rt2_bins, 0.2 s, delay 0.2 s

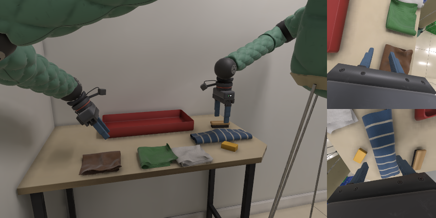R 503 -107 108, 1 0 -100, 88 -47 0, 80. L 702 342 90, -25 -48 -84, -88 47 0, 44. Base. Camera -55 697 417, 73 -62 -28, -65 -76 0

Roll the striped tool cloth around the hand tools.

0 128 128 116 126 126 128 77 128 128 128 128 128 128 152 128 128 128
